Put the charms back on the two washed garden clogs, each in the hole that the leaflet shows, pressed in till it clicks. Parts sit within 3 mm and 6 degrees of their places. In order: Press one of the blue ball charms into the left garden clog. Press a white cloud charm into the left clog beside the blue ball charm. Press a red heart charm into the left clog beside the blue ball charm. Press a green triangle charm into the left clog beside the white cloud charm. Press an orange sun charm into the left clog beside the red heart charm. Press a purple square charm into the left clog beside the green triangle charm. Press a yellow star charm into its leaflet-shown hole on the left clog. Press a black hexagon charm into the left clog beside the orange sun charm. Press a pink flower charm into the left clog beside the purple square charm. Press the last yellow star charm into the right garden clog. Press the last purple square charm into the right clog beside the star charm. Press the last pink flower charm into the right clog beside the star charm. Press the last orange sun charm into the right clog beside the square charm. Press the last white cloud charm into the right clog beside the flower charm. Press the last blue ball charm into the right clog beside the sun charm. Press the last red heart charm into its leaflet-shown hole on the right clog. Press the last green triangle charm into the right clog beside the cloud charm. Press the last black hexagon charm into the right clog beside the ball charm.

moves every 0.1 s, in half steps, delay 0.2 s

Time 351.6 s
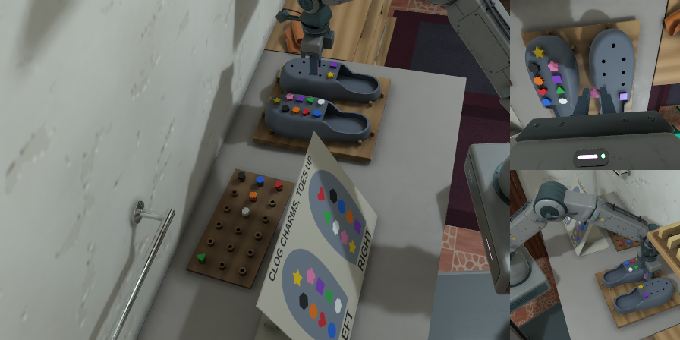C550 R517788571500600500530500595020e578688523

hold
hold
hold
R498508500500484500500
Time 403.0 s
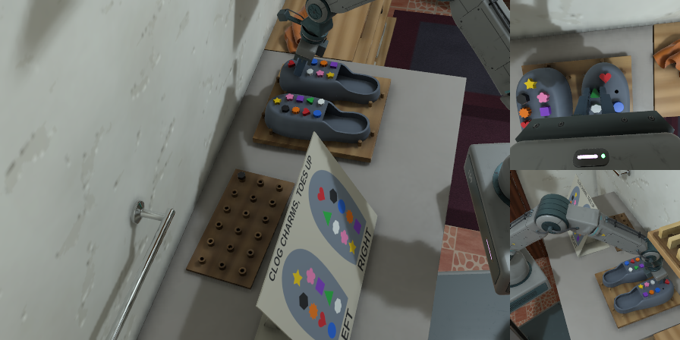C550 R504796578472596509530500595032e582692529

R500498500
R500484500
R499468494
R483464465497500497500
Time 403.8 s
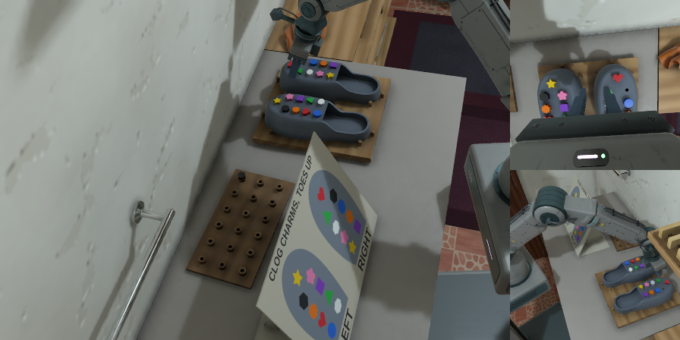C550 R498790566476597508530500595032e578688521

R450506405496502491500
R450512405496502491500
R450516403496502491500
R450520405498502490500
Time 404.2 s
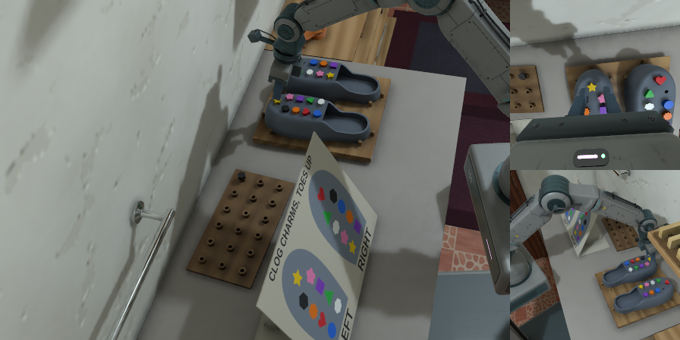C550 R488790546483598505532501595032e568688511

R449524407498502490500
R451528407496502491500
R451532409496502491500
R454536410498502490500e453546466
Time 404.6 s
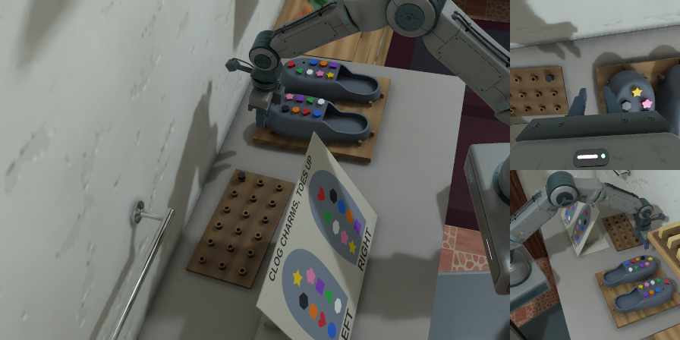C550 R477796526490599503533500594032e557694502

R455538414498502490500e453552466
R462538427496502491500
R470532444496502491500
R480522462
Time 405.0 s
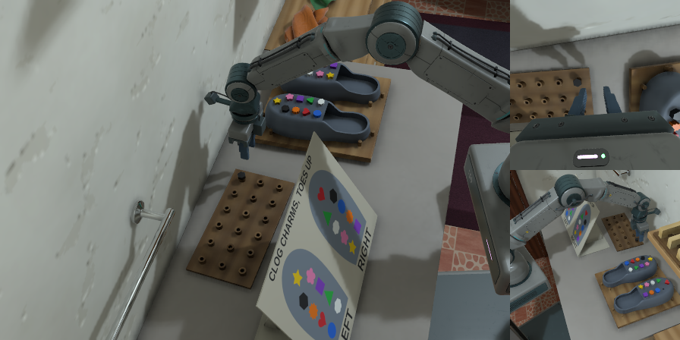C550 R468803509498600501535500594032e548704495

R488514476
R495506489
hold
hold
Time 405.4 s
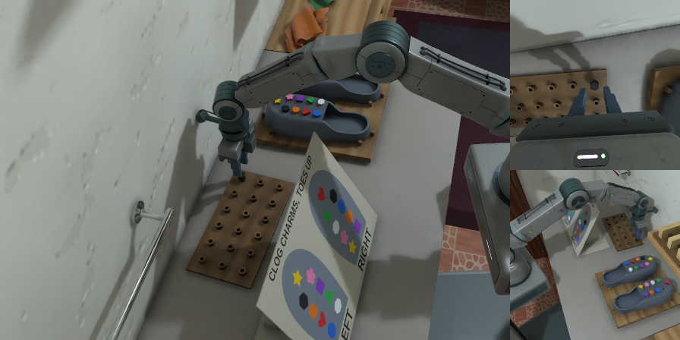C550 R465807503500600500535500594032e544709492

hold
R500520500
R499538502
R499538502
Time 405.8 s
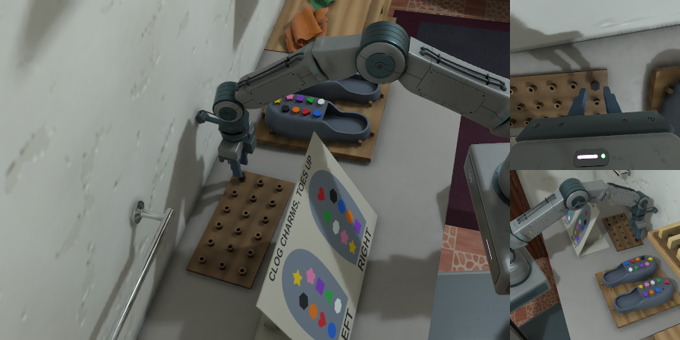C550 R465808503500600500535500594032e544710492

R500522500
R502510500
hold
hold
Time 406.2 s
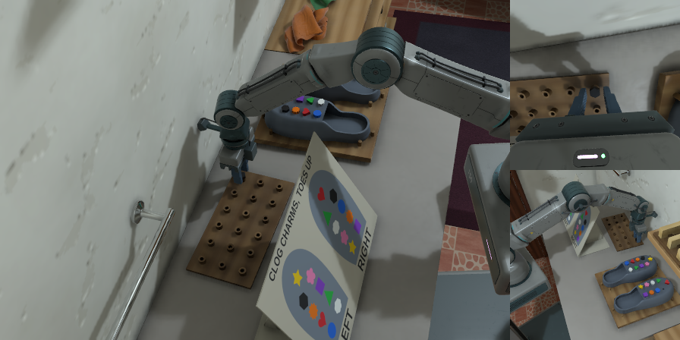C550 R465814503500600500535500594032e543713492

R500500500500500500485
hold
hold
R500500500500500500497
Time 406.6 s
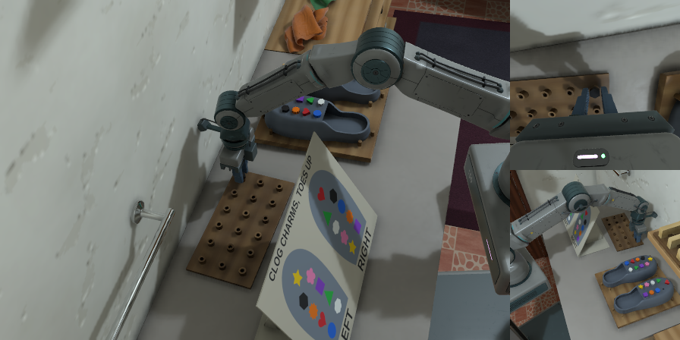C550 R465814503500600500535500594018e543713492

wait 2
R500486500
R500464500
R508446515
R522442542500498500500
R535444568
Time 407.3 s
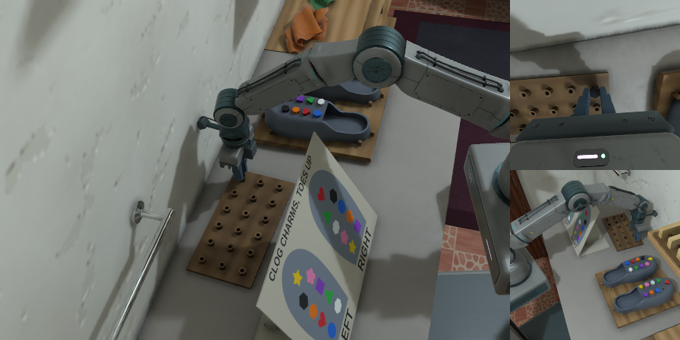C550 R465809503500600500535500594018e544709492

R542450580
R545456586500498500500
R546462590
R547466592
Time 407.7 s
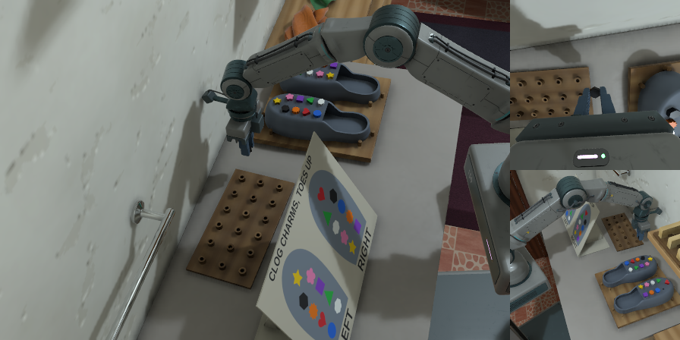C550 R472798517500600500534500594018e552700500

R547470593500498498500
R549476593
R547480593500498500500
R548482595
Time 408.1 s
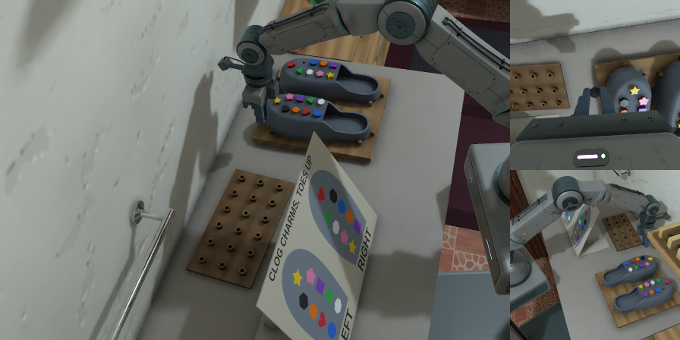C550 R482791537500600500533500594018e559696509

R548486595502498500500
R550490595
R550494595500498500500
R550498597
